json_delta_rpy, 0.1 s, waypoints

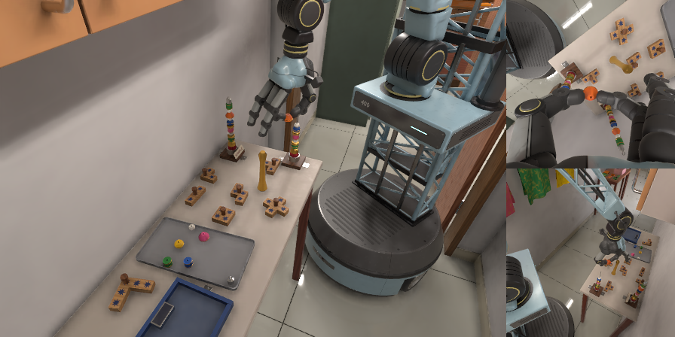R 515 -53 902, 5 -1 -100, 100 -6 5, 18, tips 0 -22 158, 30 100 174, 0 19 160, -30 100 173. Base. Camera 1022 551 1357, -42 -65 -63, -84 55 -1

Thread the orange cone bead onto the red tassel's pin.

{"arm": {"position": {"x": -37.8, "y": -25.7, "z": 15.0}, "rotation": {"roll": -0.1, "pitch": 0.8, "yaw": 7.6}, "grip": 0.02, "thumb": {"thumb_x": 0.0, "thumb_y": 2.2, "thumb_z": -1.0}, "index": {"index_x": 0.0, "index_y": 0.4, "index_z": -0.6}, "middle": {"middle_x": 0.0, "middle_y": -4.0, "middle_z": -1.7}, "ring": {"ring_x": 0.0, "ring_y": 0.1, "ring_z": -0.1}}, "base": {"forward": 0.0, "left": 0.0, "turn_left": -0.1}}
